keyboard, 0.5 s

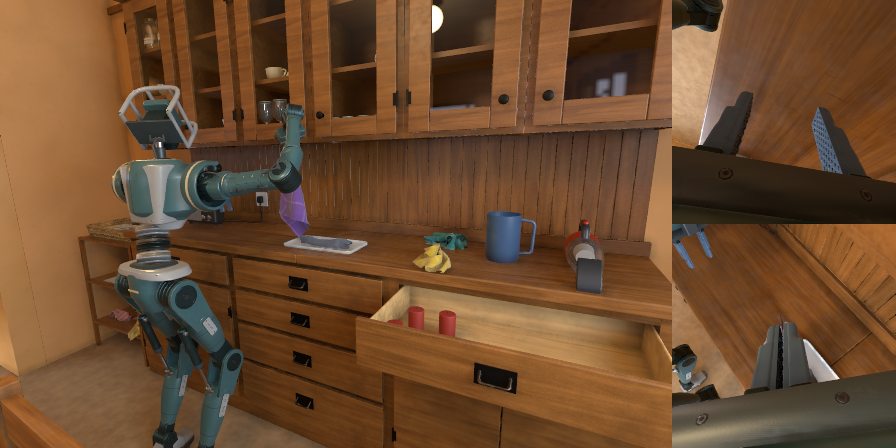R -201 -10 1542, -25 61 75, 82 -28 50, 2. L -550 268 1785, 25 96 -14, 29 6 96, 56. Base. Camera 599, -1 20 98, 100 3 0

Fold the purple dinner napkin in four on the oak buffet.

R> a44 w30 L> d2 r4 s3 k8 e4 l15
